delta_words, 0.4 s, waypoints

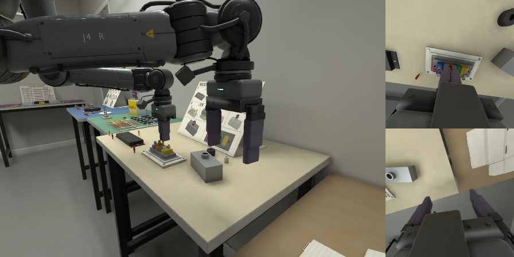R 69 126 346, 0 100 0, 50 0 -87, 94. L -109 207 688, 0 100 0, 61 0 -79, 6. Base. Camera 280, 0 25 97, 100 2 0

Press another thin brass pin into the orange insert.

R right 0 L down 3 ccw 1 close 6 B500501500
